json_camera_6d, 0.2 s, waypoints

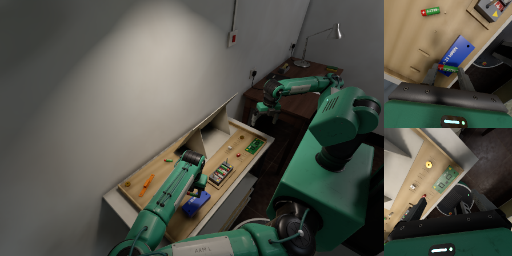R 390 -30 1081, 0 76 65, 99 -10 11, 110. L 2 280 858, 0 76 65, 95 20 -23, 48. Camera 882, -1 -76 -65
{"right": {"position": [0.390, -0.030, 1.081], "rotation": [-0.148, -0.647, 0.748, 0.989, -0.099, 0.110], "gripper": 0.110}, "left": {"position": [0.002, 0.280, 0.858], "rotation": [0.305, -0.619, 0.724, 0.952, 0.199, -0.231], "gripper": 0.048}}

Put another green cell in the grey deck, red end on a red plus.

{"right": {"position": [0.390, -0.030, 1.080], "rotation": [-0.150, -0.647, 0.747, 0.989, -0.096, 0.115], "gripper": 0.110}, "left": {"position": [0.079, 0.205, 0.899], "rotation": [0.616, -0.515, 0.596, 0.788, 0.401, -0.467], "gripper": 0.044}}
